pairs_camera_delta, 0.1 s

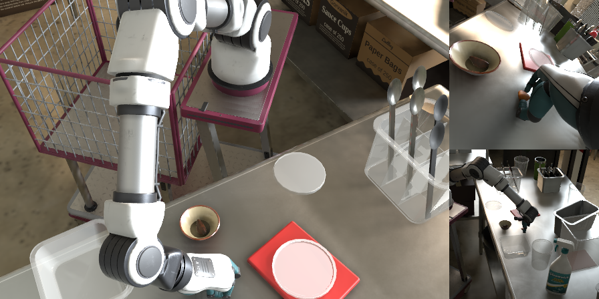R -25 255 808, 0 65 76, 97 -18 16, 11, tips 18 28 107, 18 64 107, 7 44 69, -10 40 61. Camera 775, 0 -65 -76

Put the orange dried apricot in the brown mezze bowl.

position x=+1 y=-1 z=-1 grip=-4 thumb thumb_x=+0 thumb_y=+2 thumb_z=-1 index index_x=+0 index_y=-4 index_z=-1 middle middle_x=+0 middle_y=+0 middle_z=-2 ring ring_x=+0 ring_y=+1 ring_z=-1
